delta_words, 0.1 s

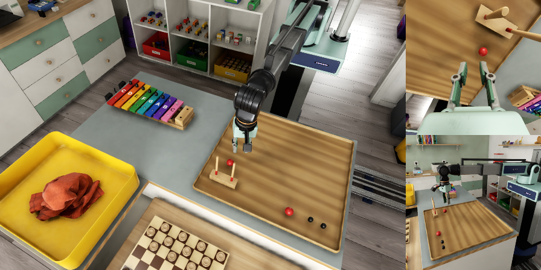R 133 707 541, -1 100 0, -100 -1 0, 27. Camera 812, 0 76 65, 100 0 0

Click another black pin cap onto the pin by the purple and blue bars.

R right 51 down 2 near 51 ccw 4
